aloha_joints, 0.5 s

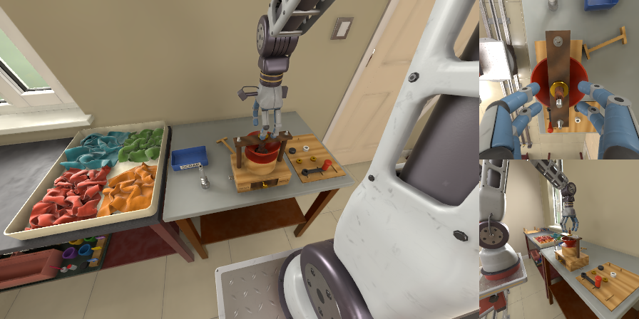R joints 0 10 118 0 52 0, 730 -2 252, 0 0 -100, 100 0 0, 59, tips 18 -37 147, 18 38 147, -18 37 147, -18 -38 147. Torso joints 372. Camera 304 174 583, 67 -14 -73, -21 -98 0
[0.003, 0.174, 2.059, -0.002, 0.909, -0.002, 0.47, 0.018, -0.037, 0.147, 0.018, 0.038, 0.147, -0.018, 0.037, 0.147, -0.018, -0.038, 0.147, 0.372]

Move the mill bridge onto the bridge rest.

[0.003, 0.229, 2.109, -0.002, 0.803, -0.002, 0.31, 0.018, -0.027, 0.147, 0.018, 0.027, 0.147, -0.018, 0.028, 0.147, -0.018, -0.028, 0.147, 0.372]
